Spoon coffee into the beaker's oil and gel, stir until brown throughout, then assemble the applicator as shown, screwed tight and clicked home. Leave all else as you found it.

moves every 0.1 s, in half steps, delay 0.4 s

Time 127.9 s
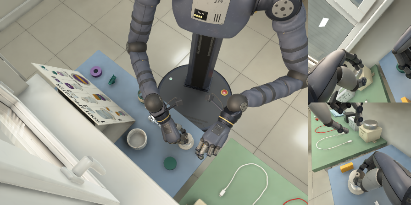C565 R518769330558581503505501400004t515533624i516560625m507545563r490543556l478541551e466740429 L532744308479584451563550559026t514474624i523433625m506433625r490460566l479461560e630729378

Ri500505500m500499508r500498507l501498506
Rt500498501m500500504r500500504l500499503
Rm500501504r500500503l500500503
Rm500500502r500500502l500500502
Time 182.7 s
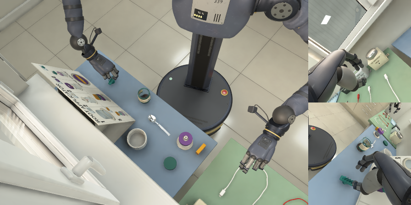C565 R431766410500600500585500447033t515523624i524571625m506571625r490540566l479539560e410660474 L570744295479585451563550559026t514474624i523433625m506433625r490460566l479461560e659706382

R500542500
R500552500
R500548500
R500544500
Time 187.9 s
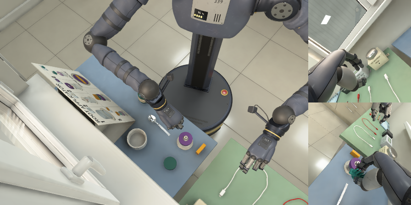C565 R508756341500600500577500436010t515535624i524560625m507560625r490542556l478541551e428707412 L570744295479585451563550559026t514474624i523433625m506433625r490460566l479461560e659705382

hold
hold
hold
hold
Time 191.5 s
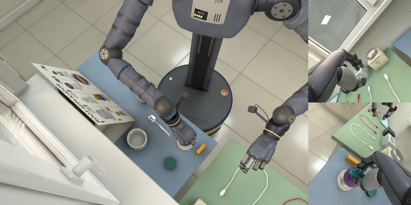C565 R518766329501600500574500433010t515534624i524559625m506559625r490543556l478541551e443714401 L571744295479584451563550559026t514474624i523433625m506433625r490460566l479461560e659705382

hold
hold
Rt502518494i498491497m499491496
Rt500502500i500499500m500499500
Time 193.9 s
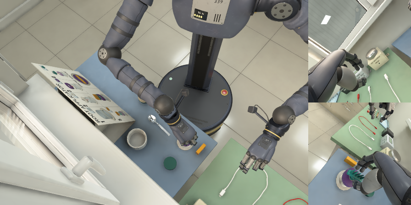C565 R518761329501600500574500433030t515524624i524569625m506569625r490540566l479539559e442713401 L570744295479585451563550559026t514474624i523433625m506433625r490460566l479461560e659705382

R572512460501506502500
R560574467
R536610481500504500500
R514614492
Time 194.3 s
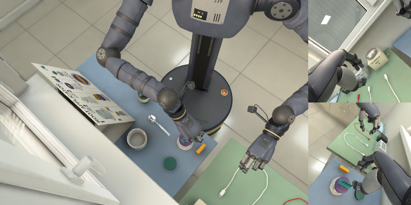C565 R524743326500600500573500432031t515524624i524570625m506570625r490540566l479539559e443707394 L570744295479584451563550559026t514474624i523433625m506433625r490460566l479461560e659705382

R504600499e521532515
R502570499e513520510
R500534500
hold
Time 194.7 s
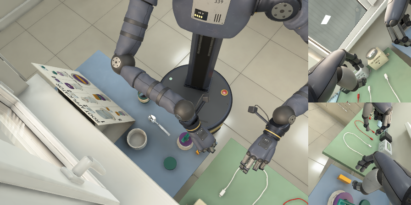C565 R534759320499600501571502430032t515524624i524570625m506570625r490540566l479539559e457711389 L571744295479585451563550559026t514474624i523433625m506433625r490460566l479461560e659706382

hold
R498524501
R500546500
R501552502
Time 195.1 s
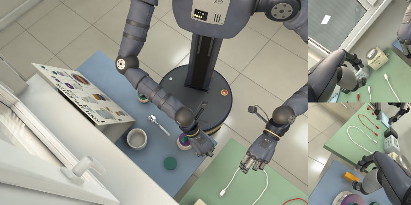C565 R535771320499600501571501430032t515524624i524570625m506570625r490540566l479539559e460716391 L571744295479585451563550559026t514474624i523433625m506433625r490460566l479461560e659706382

R500542500
R498524501
hold
R500500500
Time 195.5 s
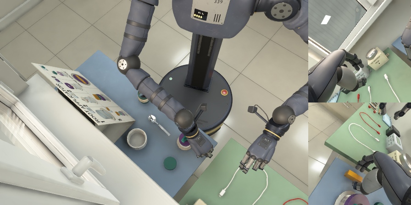C565 R535777320499600501571501430032t515524624i524570625m506570625r490540566l479539559e461718392 L570744295479585451563550559026t514474624i523433625m506433625r490460566l479461560e659706382

hold
R500500500t500503500i500496500m500496500
Rt500504500m500495500
Ri500496500
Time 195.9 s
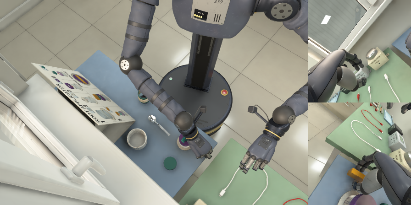C565 R535782320499600501571501430032t515524624i524570625m506570625r490540566l479539559e463719393 L570744295479585451563550559026t514474624i523433625m506433625r490460566l479461560e659706382

Rt500503500i500495500m500495500
Rt500503500m500495500
Ri500495500m500495500
Rt500503500i500495500m500495500
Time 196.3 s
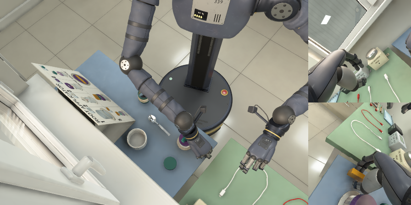C565 R535782320499600501571501430025t515526624i524567625m506567625r490540566l479539559e463719393 L570744295479585451563550559026t514474624i523433625m506433625r490460566l479461560e659706382

Rt500503500i500495500m500495500
Rt500503500i500495500m500495500
Rt500504500i500495500m500495500
Rt500501500i499499500m500499500
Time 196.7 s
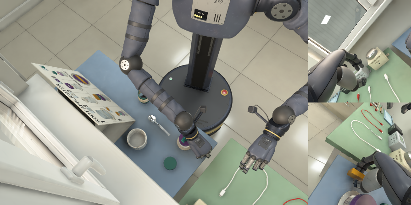C565 R535782320499600501571501430017t515529624i524561625m506561625r490540566l479539559e463719393 L570744295479585451563550559026t514474624i523433625m506433625r490460566l479461560e659706382

Rt501513496i498495498m500495497r500500499l500500499
Rt503526490i497489495m499489494r500500497l501500497
Rt504533485i497484493m499485491
Rt504531486r500500497
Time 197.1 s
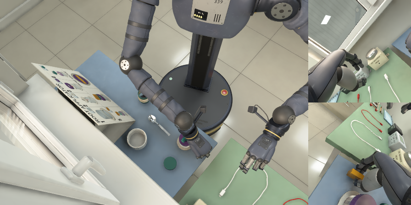C565 R535782320499600501571501430011t515530625i525557626m506557626r490540566l479539559e463719393 L570744295479585451563550559026t514474624i523433625m506433625r490460566l479461560e659706382

Rt504531486i497483493m498484491r500500497l500500498
Rl500500498
Rm498483491r500500497l500501498
hold
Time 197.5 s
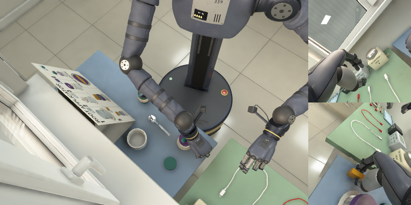C565 R535782320499600501571501430008t515533624i524557625m508556625r490540563l479539557e463719393 L570744295479585451563550559026t514474624i523433625m506433625r490460566l479461560e659706382

R500496500t503532486m502485492r500501497l500501498
R500474500
R500448500
R498422501r499501499l500501498
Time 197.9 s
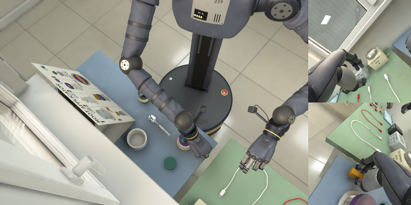C565 R535782320499600501571501430008t516533624i526556625m506556625r490540560l479540554e463719393 L570744295479585451563550559026t514474624i523433625m506433625r490460566l479461560e659706382

R497404503
R487388505500498500500e463458483
R471388514t502532485r500501499e452452487
R445410529502494499500
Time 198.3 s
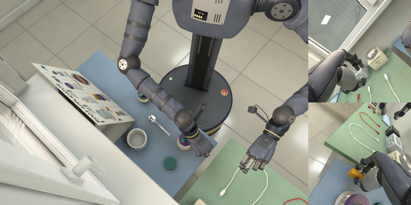C565 R535774320499600500571501430008t515533624i525556625m502555625r491541558l479541553e461718392 L570744295479585451563550559026t514474624i523433625m506433625r490460566l479461560e659706382

R426446541503492501500
R434496535503494501500
R458528524502496499500
R481530512
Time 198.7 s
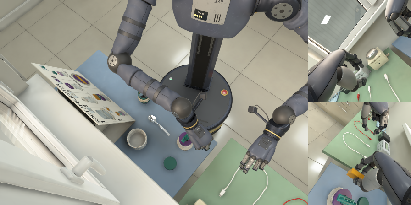C565 R531751322499600500572500430008t515532624i525556625m501555625r490542557l478541551e453710389 L571744295479585451563550559026t514474624i523433625m506433625r490460566l479461560e659705382

Ri495483492m504484491r500501499
hold
hold
R498500501
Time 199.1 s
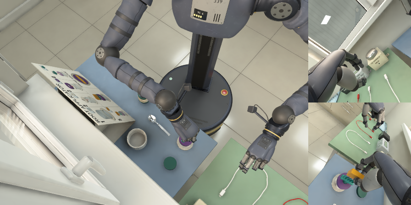C565 R519751329499600501575501433008t515532624i525556625m501555625r490542556l478541551e442708396 L570744295479585451563550559026t514474624i523433625m506433625r490460566l479461560e659706382

R500504500500498500500
R500510500497496499500t501533485
R500512500
R498512501499498498500
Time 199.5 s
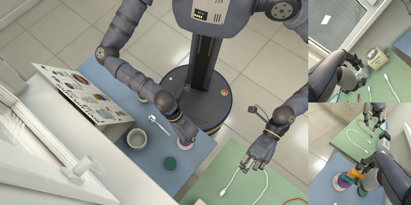C565 R518752329499600501575501433008t515532624i525555625m501554624r490543556l478542551e441708397 L570744295479585451563550559026t514474624i523433625m506433625r490460566l479461560e659705382

R501512502
R501512502
R500510500
R500510500
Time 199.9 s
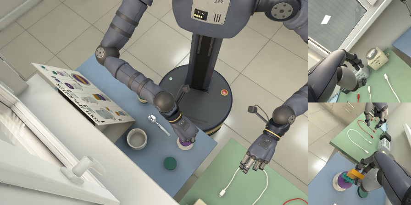C565 R518753329500600500576500435008t514532624i525555625m501554624r490543556l478542551e441709398 L570744295479585451563550559026t514474624i523433625m506433625r490460566l479461560e659706382

R500512500t501533485i495483491m504483490
R500512500
R500510500i494483491m503484491
R500510500m501486493
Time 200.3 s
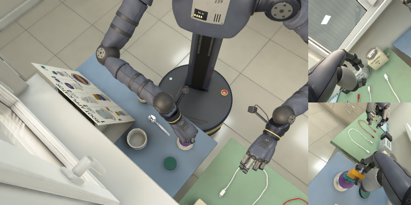C565 R518756329500600500576500435008t514532624i525555625m501554624r490543556l478542551e442710398 L570744295479585451563550559026t514474624i523433625m506433625r490460566l479461560e659706382

R500512500i493485493m500487494
R500512500t504535485i497486494m499489495
R500512500i498488495m498489495
R500512500t507534485i497487494m498487493
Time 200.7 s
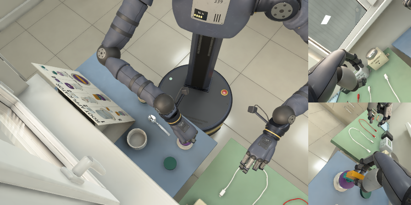C565 R519758329500600500576500435008t513531624i525552624m506555625r490543556l478542551e442711399 L570744295479585451563550559026t514474624i523433625m506433625r490460566l479461560e659706382

R498514501
R498518501500500500500t508533486m498486493
R498522501
R498526501t509532486i499487494m498485493
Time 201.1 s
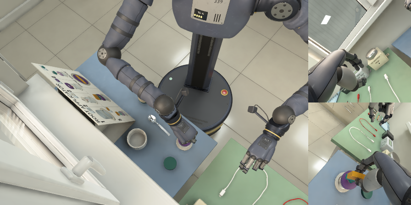C565 R519760329500600500576499435008t510533623i523553624m508557626r490543556l478542551e443712399 L570744295479584451563550559026t514474624i523433625m506433625r490460566l479461560e659705382

R498530501m497484491
R498534501
R498538501
R499502496500500500500
